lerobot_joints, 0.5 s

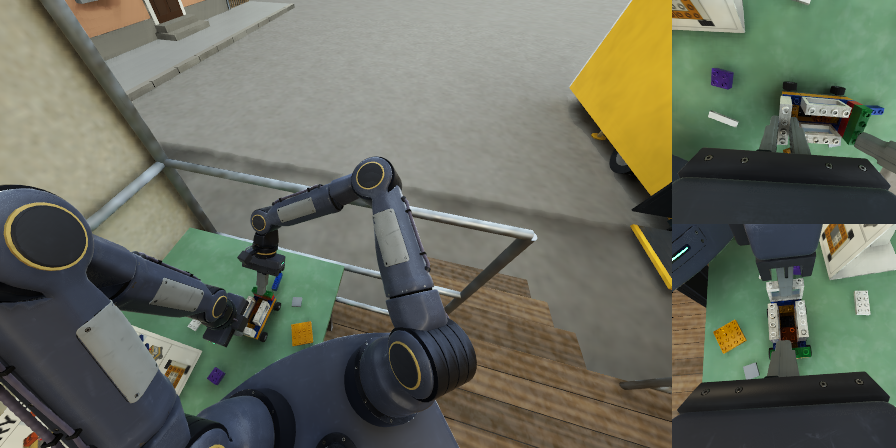R joints 1 71 37 85 -27 60 -97, 390 86 121, -46 34 -82, 60 80 0, 0. L joints -28 37 -24 137 -27 11 88, 304 162 107, 3 -2 -100, 81 -59 4, 15. Torso joints 537. Base. Camera 44 -25 804, 58 -21 -79, -34 -94 0
{"right_j1.pos": 0.5, "right_j2.pos": 70.8, "right_j3.pos": 37.2, "right_j4.pos": 84.6, "right_j5.pos": -26.6, "right_j6.pos": 60.0, "right_j7.pos": -96.9, "right_grip.pos": 0, "left_j1.pos": -27.6, "left_j2.pos": 36.7, "left_j3.pos": -23.8, "left_j4.pos": 137.1, "left_j5.pos": -27.2, "left_j6.pos": 10.6, "left_j7.pos": 88.4, "left_grip.pos": 13, "t1.pos": 537.1, "forward.pos": 0.0, "left.pos": 0.0, "turn_left.pos": 0.0}

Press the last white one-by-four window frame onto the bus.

{"right_j1.pos": 0.8, "right_j2.pos": 70.9, "right_j3.pos": 37.1, "right_j4.pos": 84.5, "right_j5.pos": -26.7, "right_j6.pos": 60.1, "right_j7.pos": -97.2, "right_grip.pos": 0, "left_j1.pos": -27.9, "left_j2.pos": 37.2, "left_j3.pos": -23.6, "left_j4.pos": 136.6, "left_j5.pos": -27.0, "left_j6.pos": 11.4, "left_j7.pos": 88.5, "left_grip.pos": 0, "t1.pos": 537.1, "forward.pos": 0.0, "left.pos": 0.0, "turn_left.pos": 0.0}
